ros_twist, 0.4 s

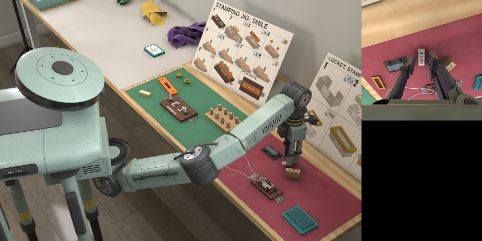R 807 -73 40, 0 0 -100, 15 -99 0, 30. Base. Camera 294 -1256 1199, 10 78 -62, 98 -18 -6

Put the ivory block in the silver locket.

twist: {linear: {x: 0.000, y: 0.000, z: -0.033}, angular: {x: 0.00, y: 0.00, z: 0.00}}
gripper: {position: 0.010}
cmd_vel: {linear: {x: 0.000, y: 0.000}, angular: {z: 0.000}}
